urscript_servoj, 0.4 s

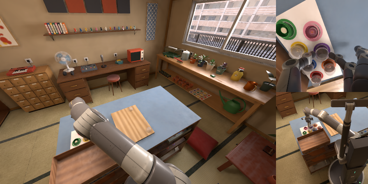R joints -49 63 -24 60 3 71 21, 636 429 68, 2 -1 -100, 97 -26 2, 41, tips 0 -33 176, 30 107 169, 0 31 178, -30 107 170. Torso joints 790. Base. Camera 24 135 853, 77 -20 -61, -25 -97 0
servoj([-0.8490, 1.0958, -0.4115, 1.0470, 0.0541, 1.2470, 0.3686])
rq_move(187)
set_thumb([0.000, -0.033, 0.176])
set_index([0.030, 0.107, 0.169])
set_middle([0.000, 0.031, 0.178])
set_ring([-0.030, 0.107, 0.170])
set_torso([0.790])
set_base([0.000, 0.000, 0.0000])

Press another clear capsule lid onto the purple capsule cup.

servoj([-0.8464, 1.1103, -0.4074, 1.0417, 0.0603, 1.2343, 0.3735])
rq_move(212)
set_thumb([0.000, -0.027, 0.175])
set_index([0.030, 0.107, 0.170])
set_middle([0.000, 0.024, 0.176])
